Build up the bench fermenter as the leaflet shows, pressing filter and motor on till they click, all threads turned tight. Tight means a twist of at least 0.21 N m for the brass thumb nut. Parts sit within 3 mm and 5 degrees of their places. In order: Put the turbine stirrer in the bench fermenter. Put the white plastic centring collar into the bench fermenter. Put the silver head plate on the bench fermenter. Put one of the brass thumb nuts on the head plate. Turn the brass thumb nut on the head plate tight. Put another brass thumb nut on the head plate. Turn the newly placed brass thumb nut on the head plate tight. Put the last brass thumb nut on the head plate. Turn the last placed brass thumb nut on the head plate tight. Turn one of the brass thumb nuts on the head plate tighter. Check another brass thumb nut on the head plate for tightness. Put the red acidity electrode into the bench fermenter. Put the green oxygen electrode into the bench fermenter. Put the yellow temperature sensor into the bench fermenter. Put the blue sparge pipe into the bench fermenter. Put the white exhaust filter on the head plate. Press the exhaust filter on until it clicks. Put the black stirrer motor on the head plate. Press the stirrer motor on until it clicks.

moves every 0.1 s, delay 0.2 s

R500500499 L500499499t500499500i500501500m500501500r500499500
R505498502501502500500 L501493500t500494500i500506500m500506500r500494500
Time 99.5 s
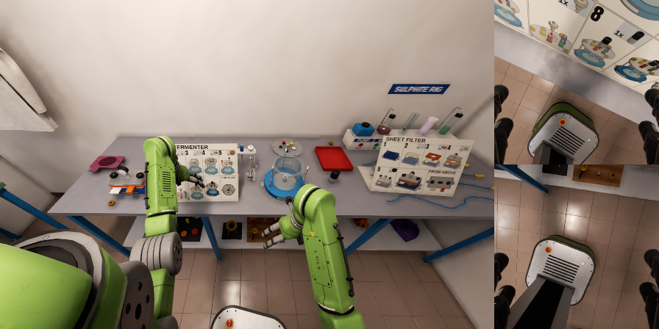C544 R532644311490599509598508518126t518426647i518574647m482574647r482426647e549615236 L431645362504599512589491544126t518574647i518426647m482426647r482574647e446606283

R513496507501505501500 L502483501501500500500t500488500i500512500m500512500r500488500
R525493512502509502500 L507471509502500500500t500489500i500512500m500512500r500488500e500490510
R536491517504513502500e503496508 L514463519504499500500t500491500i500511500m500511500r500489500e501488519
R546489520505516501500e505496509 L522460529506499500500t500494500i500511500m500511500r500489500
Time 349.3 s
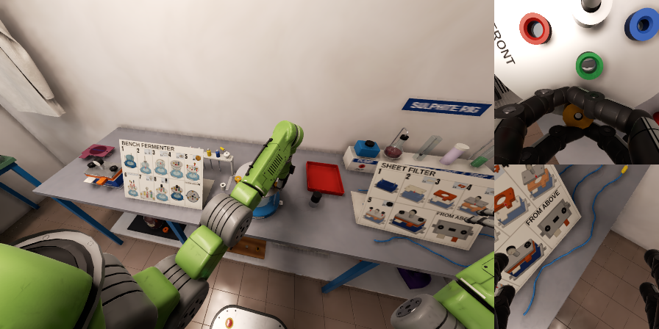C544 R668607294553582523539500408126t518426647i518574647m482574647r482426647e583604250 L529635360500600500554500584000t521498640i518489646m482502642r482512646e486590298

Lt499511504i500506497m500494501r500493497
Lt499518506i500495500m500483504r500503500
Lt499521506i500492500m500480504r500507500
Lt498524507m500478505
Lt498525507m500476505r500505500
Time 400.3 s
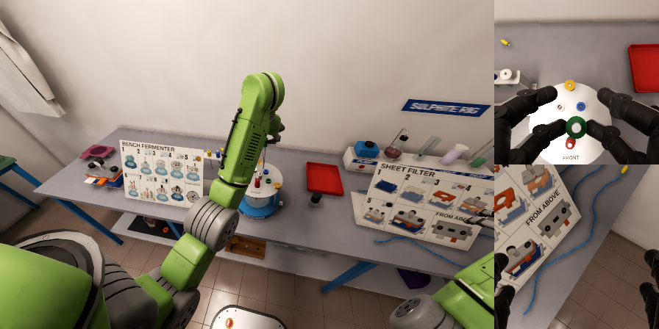C544 R668608294553582523539500408126t518426647i518574647m482574647r482426647e583605250 L517586375515583554596500473037t518527647i518473647m482484646r482516646e478586295

L505519495
L500515498
L498512499499501499500
L498510499
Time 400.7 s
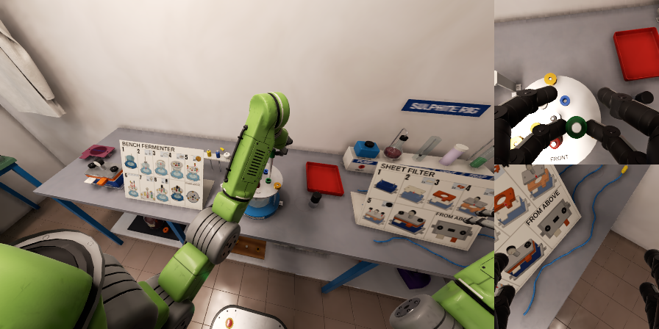C544 R668608294553582523539500408126t518426647i518574647m482574647r482426647e583605250 L522594371519583552593501464037t518527647i518473647m482484646r482516646e479593291

L499509499500500500500
L499508499
L499505499
hold
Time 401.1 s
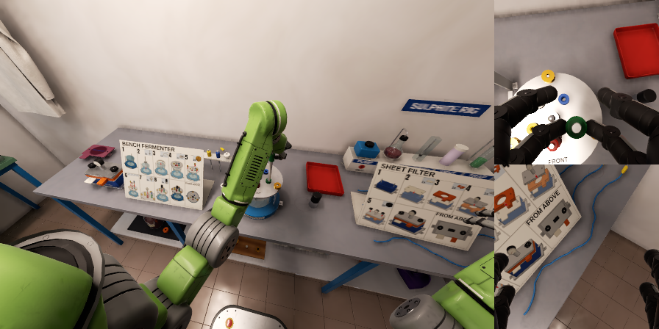C544 R668608294553582523539500408126t518426647i518574647m482574647r482426647e583605250 L523599371520583552593500464037t518527647i518473647m482484646r482516646e478597290

hold
hold
hold
hold
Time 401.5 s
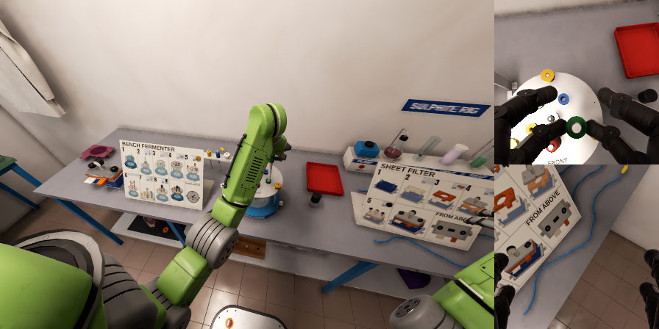C544 R668608294553582523539500408126t518426647i518574647m482574647r482426647e583605250 L523600371520583552593500464037t518527647i518473647m482484646r482516646e478598290

L498499499
hold
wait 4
L498508499
L498517499
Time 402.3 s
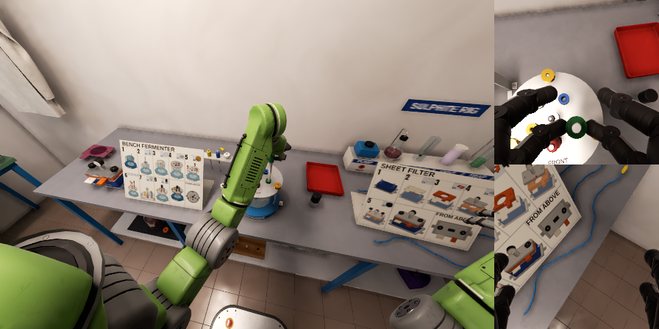C544 R668608294553582523539500408126t518426647i518574647m482574647r482426647e583605250 L522600371520583552593500464037t518527647i518473647m482484646r482516646e478598290

L498527500
L499532500
L499536499
L499535499
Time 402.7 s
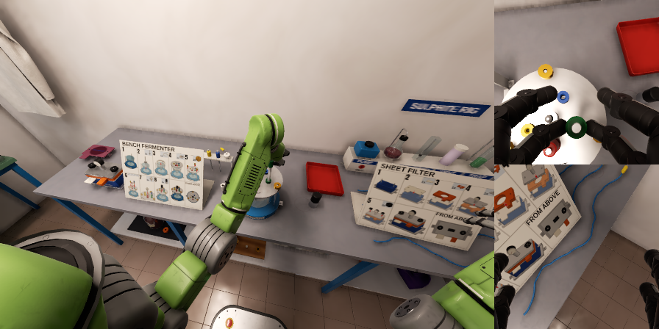C544 R668608294553582523539500408126t518426647i518574647m482574647r482426647e583605250 L522609372520583552593500464037t518527647i518473647m482484646r482516646e477602288

L498531499
L498526499
L499520499
L499514499
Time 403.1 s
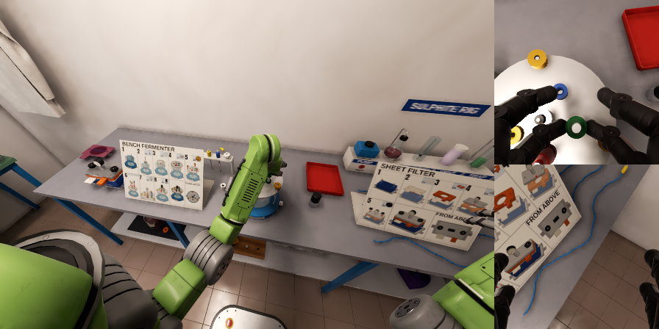C544 R668608294553582523539500408126t518426647i518574647m482574647r482426647e583605250 L522624372520583552593500464037t518527647i518473647m482484646r482516646e474612284

L499507498
hold
hold
hold
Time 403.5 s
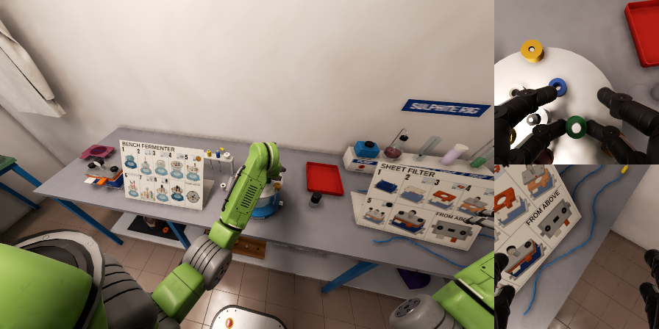C544 R668608294553582523539500408126t518426647i518574647m482574647r482426647e583605250 L522628371520583552593500464037t518527647i518473647m482484646r482516646e473614283

Lm500512495r500488495
Lm500504499r500496499
L498498500t500501500i500499500m500499500r500501500
L498490500t500501500i500499500
L497480501500499500500t500499500i500501500
L490469506500495500500t500497500i500502500
L480465514500489500500
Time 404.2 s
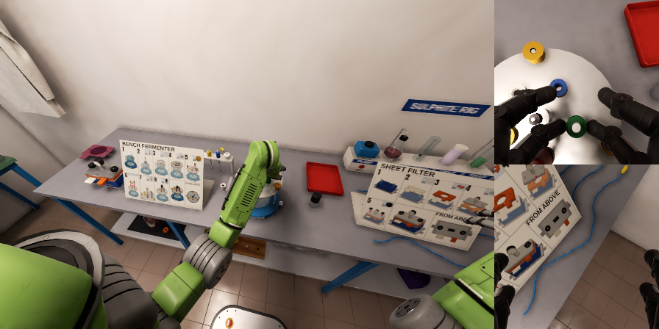C544 R668608294553582523539500408126t518426647i518574647m482574647r482426647e583605250 L522624372520583552593500464038t518528647i518473647m482483646r482518646e474612284

L466470524501482500500m500494500r500506500
L456479533500476500500i500501500m500493501r500507501
L451484537500474500500
L450486537500474500500
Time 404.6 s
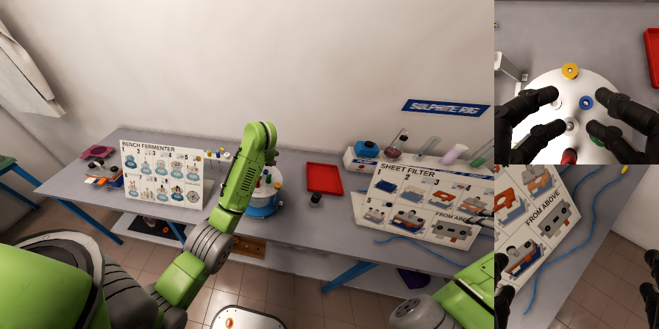C544 R668608294553582523539500408126t518426647i518574647m482574647r482426647e583605250 L512613380510583555599500483034t518525647i518475647m482481646r482519646e475606289

L449489537501475500500
L449490537501475501500r500501500
L448492536501476501500
L447494536501476500500
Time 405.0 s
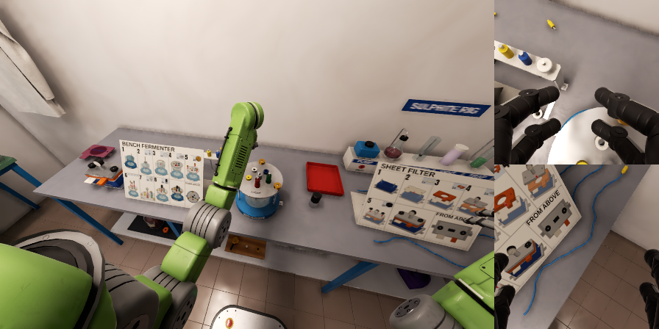C544 R668608294553582523539500408126t518426647i518574647m482574647r482426647e583605249 L488608397487583553597500524033t518525647i518475647m482476647r482524647e473597303

L447498535501477500500
L446501535501478500500
L446507534501479501500
L448514531501481501500
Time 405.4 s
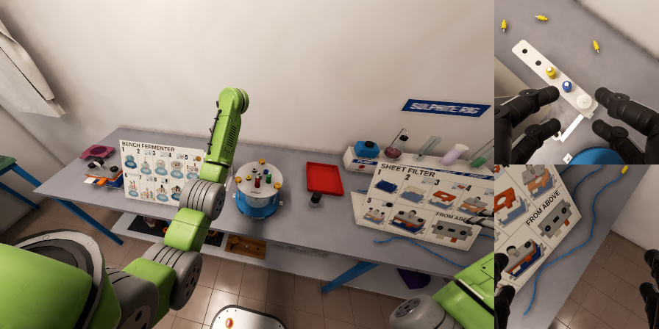C544 R668608293553582523539500408126t518426647i518574647m482574647r482426647e583605249 L468606411471584547585500552033t518525647i518475647m482476647r482524647e469590313

L456529525501484500500
L467544518501488500500
L480552509501494500500
L492551503502498500500
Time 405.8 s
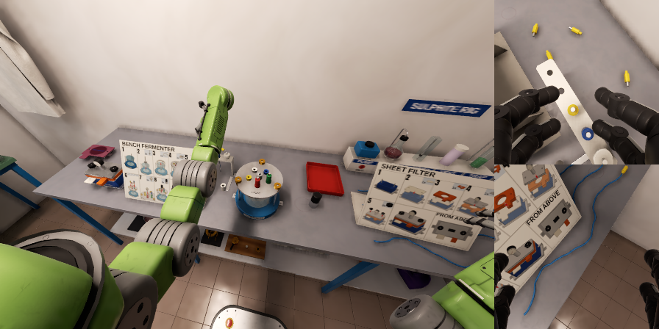C544 R668608293553582523539500408126t518426647i518574647m482574647r482426647e583605249 L448616422460584537569501573033t518525647i518475647m482476647r482524647e464583324

L498544500
L500533499
L500523499
L500517498
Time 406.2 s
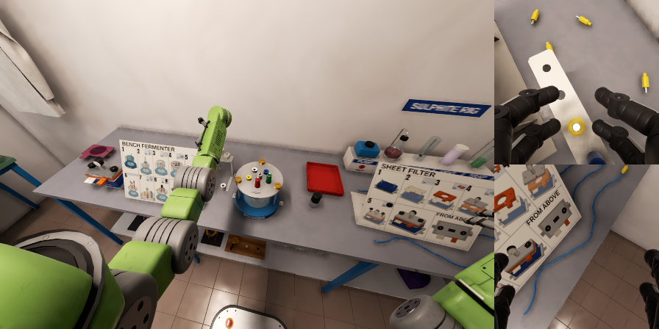C544 R668608293553582523539500408126t518426647i518574647m482574647r482426647e583605249 L444636425458583536566500576033t518525647i518475647m482476647r482524647e462591325

L500509498
hold
hold
hold
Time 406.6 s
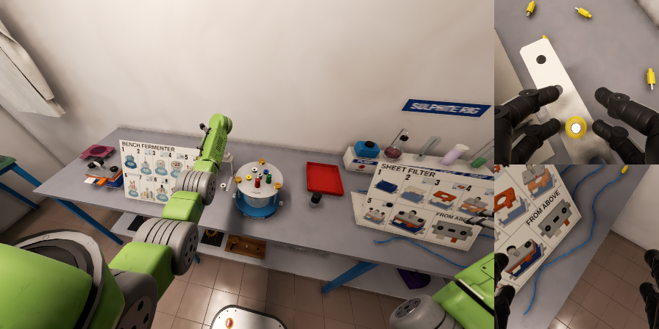C544 R668608293553582523539500408126t518426647i518574647m482574647r482426647e583605249 L445641424458583537566500575033t518525647i518475647m482476647r482524647e462594324

hold
Lm500509500r500490500
Lm500515496r500485497
Lm500515496r500485496
Lm500516494r500485495
Lm500517493r500483493
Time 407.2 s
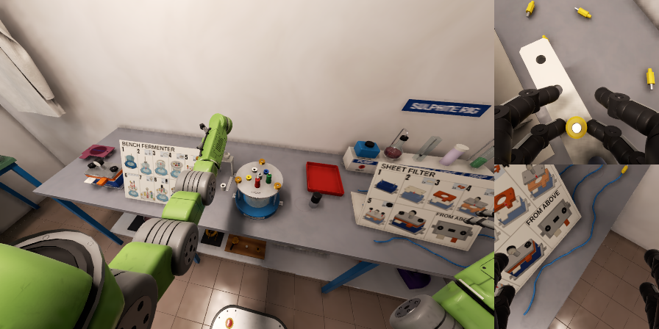C544 R668608293553582523539500408126t518426647i518574647m482574647r482426647e583605249 L445641424458583537566500575033t518525647i518475647m482483646r482517646e462594324

Lm500516493
hold
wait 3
L499492499
L499484499
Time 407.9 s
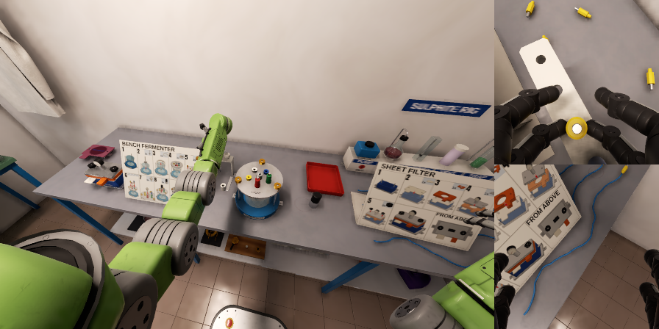C544 R668608293553582523539500408126t518426647i518574647m482574647r482426647e583605249 L445641424458583537566500575033t518525647i518475647m482484646r482516646e462594324

L499472499
L499462498
L499452498
L499448498
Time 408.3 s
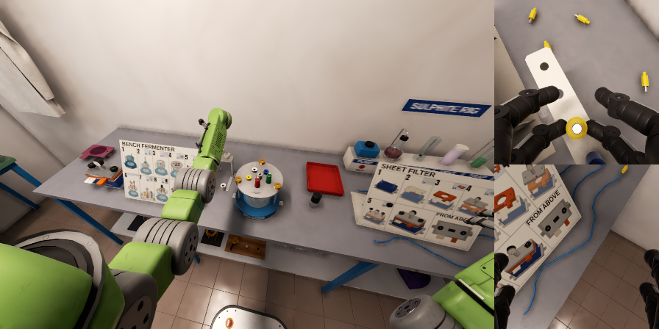C544 R668608293553582523539500408126t518426647i518574647m482574647r482426647e583605249 L445633425458583537566500575033t518525647i518475647m482484646r482516646e462591325

L499445499
L500445498
L507449492499503500500
L517453486499506500500
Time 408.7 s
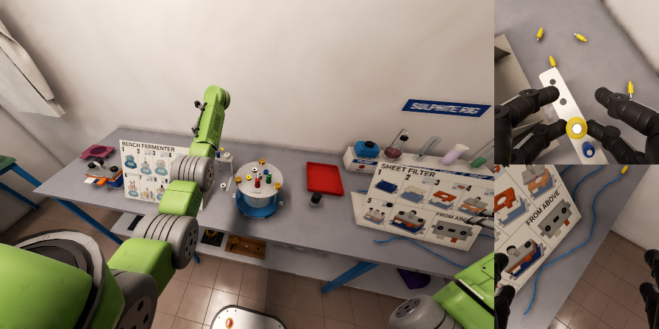C544 R668608293553582523539500408126t518426647i518574647m482574647r482426647e583605249 L445611425458583537566500575033t518525647i518475647m482484646r482516646e462581327

L527462478500510500500
L535472471500513500500
L538481467499515500500
L540486466499516500500
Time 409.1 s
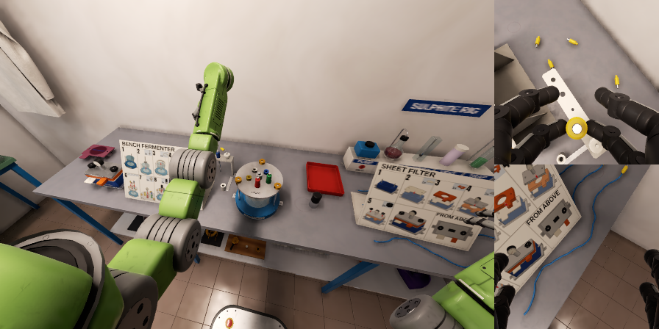C544 R668608293553582523539500408126t518426647i518574647m482574647r482426647e583605249 L453593418463583542574499567033t518525647i518475647m482484646r482516646e464573324

L540491464499516500500
L539494463499517500500
L538497463499518500500
L537499463499518500500
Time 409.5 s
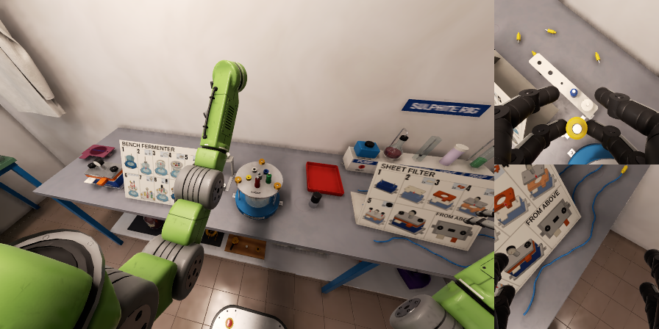C544 R668608293553582523539500408126t518426647i518574647m482574647r482426647e583605249 L471587404473583550588500548033t518525647i518475647m482484646r482516646e469578313

L535501463499518500500
L533504463499518500500
L531507465499518500500
L529509467498517500500
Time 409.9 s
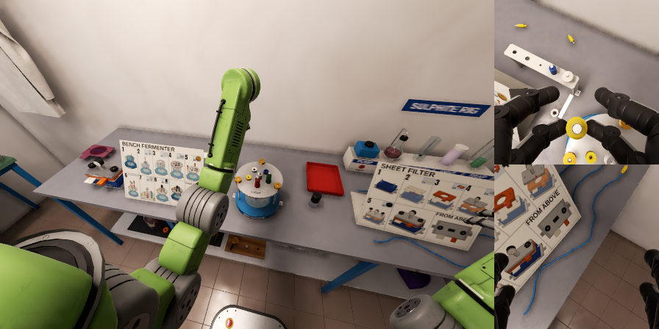C544 R668608293553582523539500408126t518426647i518574647m482574647r482426647e583605250 L489587388489582556598500520033t518525647i518475647m482484646r482516646e473585299

L522512474499514500500
L515514482499510499500
L507515490
L501514496499502500500
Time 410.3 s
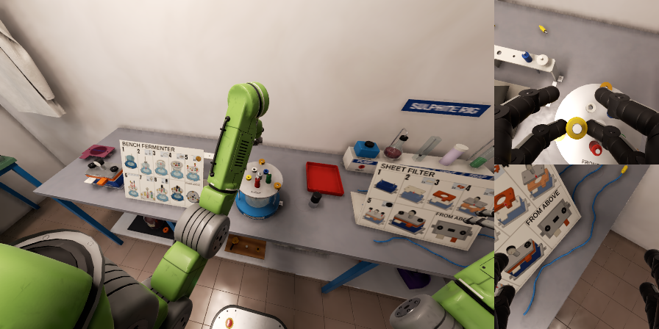C544 R668608294553582523539500408126t518426647i518574647m482574647r482426647e583605250 L498591378499583556600500501033t518525647i518475647m482484646r482516646e473590292

L499513499
L499511499
L499510499
L499509498
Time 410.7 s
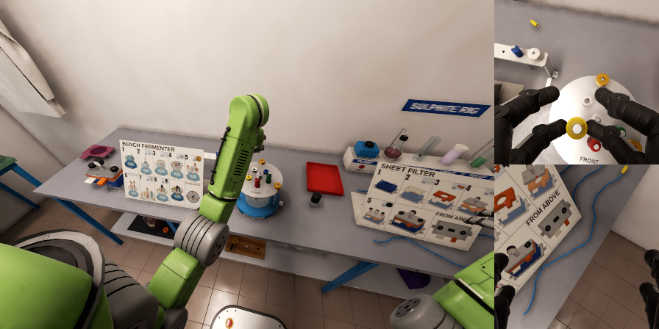C544 R668608294553582523539500408126t518426647i518574647m482574647r482426647e583605250 L500597376501583555600500498033t518525647i518475647m482484646r482516646e472595289

L498505499
L498501499
hold
hold
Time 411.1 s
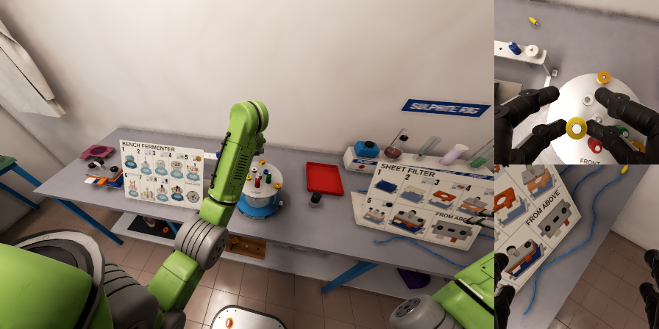C544 R668608294553582523539500408126t518426647i518574647m482574647r482426647e583605250 L500600376501583555600500498033t518525647i518475647m482484646r482516646e472597289

L499508499
L499517499
L498527499
L498532500
L498536500
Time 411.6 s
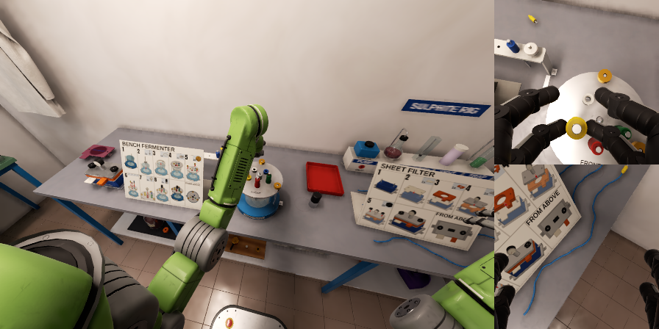C544 R668608294553582523539500408126t518426647i518574647m482574647r482426647e583605250 L500603376501583555600500498033t518525647i518475647m482484646r482516646e472599288

L499536499
L499532499
L499526499
L498520499
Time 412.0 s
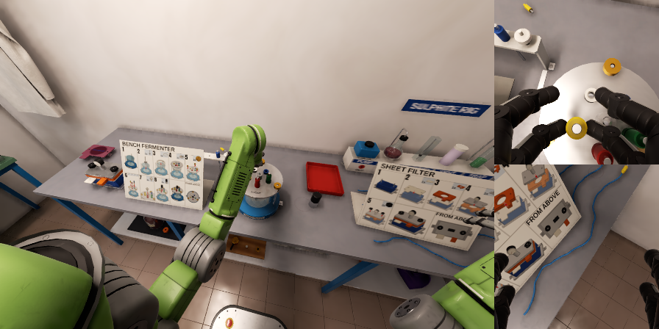C544 R668608294553582523539500408126t518426647i518574647m482574647r482426647e583605250 L500620376501583555600500498033t518525647i518475647m482484646r482516646e469610283

L499514499
L499507499
hold
hold
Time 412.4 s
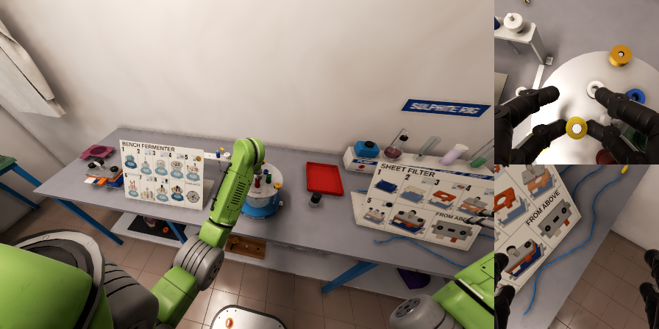C544 R668608294553582523539500408126t518426647i518574647m482574647r482426647e583605250 L500628376501583555600500498033t518525647i518475647m482484646r482516646e469613282

Lm500512495r500487495
Lm500504499r500496499
Lt500501500i500499500m500499500r500501500
Lt500502500i500498500m500499500
L498500499t500503500i500497500m500499500r500502500
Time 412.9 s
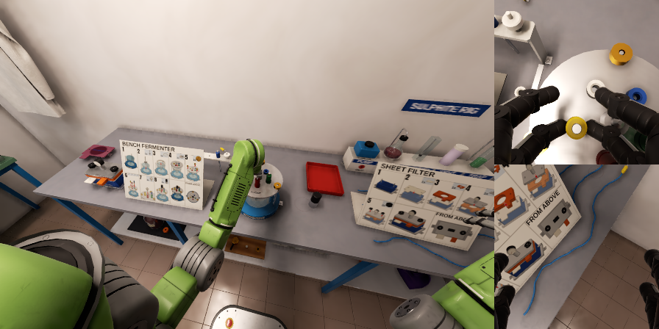C544 R668608294553582523539500408126t518426647i518574647m482574647r482426647e583605250 L500628376501583555600500498033t518525647i518475647m482483646r482516646e469613282

Lt500503500i500497500m500498500r500502500
Lr500503500
Lt500499500i500501500r500502500
L499498499i500501500m500494500r500506500
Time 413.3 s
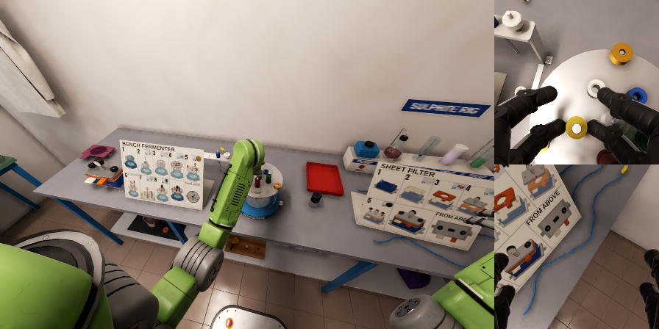C544 R668608294553582523539500408126t518426647i518574647m482574647r482426647e583605250 L500628376501583555600500498040t518528647i518472647m482481646r482519646e468614282

L499490499m500493500r500506500
L498480500
L494470506500496500500
L487467515500490500500
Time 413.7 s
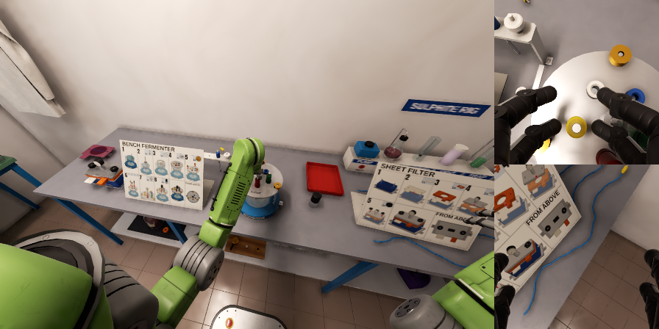C544 R668608294553582523539500408126t518426647i518574647m482574647r482426647e583605250 L500624376501583555600500498037t518527647i518473647m482475646r482525646e469612283

L477478530500483500500
L468494541500477500500
L463506545500475500500
L461512545501475500500
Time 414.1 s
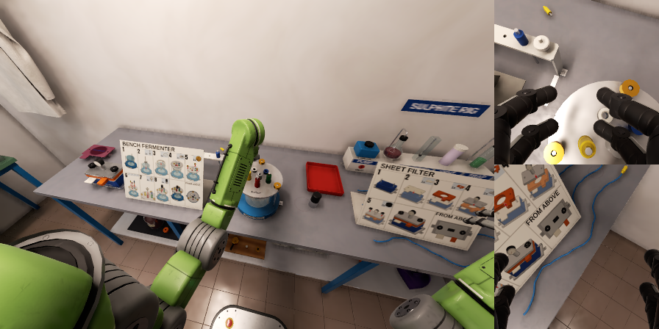C544 R668608294553582523539500408126t518426647i518574647m482574647r482426647e583605250 L491615388488584554598500521037t518527647i518473647m482474646r482526646e471603294

L460516543501476500500
L459518541502477500500
L459520540502479500500
L460522539501480500500
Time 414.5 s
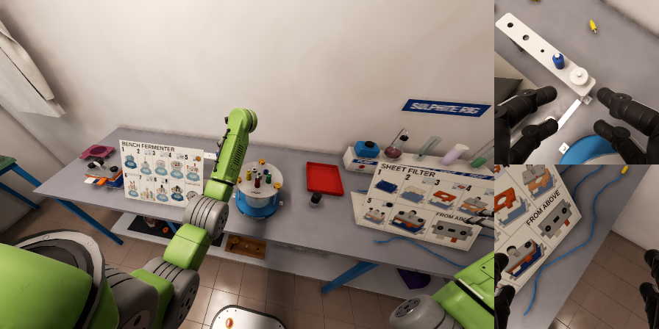C544 R668608293553582523539500408126t518426647i518574647m482574647r482426647e583605249 L476621404472584547587501550037t518527647i518473647m482474646r482526646e471599305

L463523534501482500500
L469524527502486500500
L481525515502492500500
L492524504
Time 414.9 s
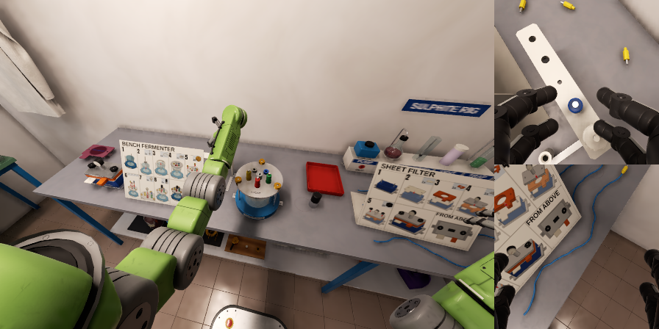C544 R668608293553582523539500408126t518426647i518574647m482574647r482426647e583605249 L460630419460584537569501572037t518527647i518473647m482474646r482526646e469591320

L499520499
L500515498
L500508498
L499503499
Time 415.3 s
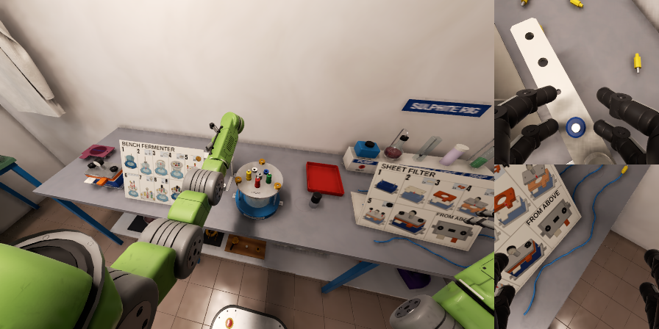C544 R668608293553582523539500408126t518426647i518574647m482574647r482426647e583605249 L457639422458583536566500575037t518527647i518473647m482474646r482526646e468591323

hold
hold
Lm500510501r500490501
Lm500514498r500486498
Lm500514497r500486497
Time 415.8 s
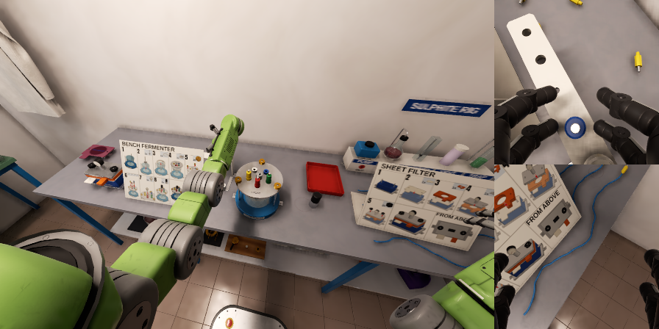C544 R668608293553582523539500408126t518426647i518574647m482574647r482426647e583605249 L457641422458583537566500575037t518527647i518473647m482474646r482526646e467592323

Lm500515495r500485495
Lm500516494r500484494
Lm500516493r500484493
hold
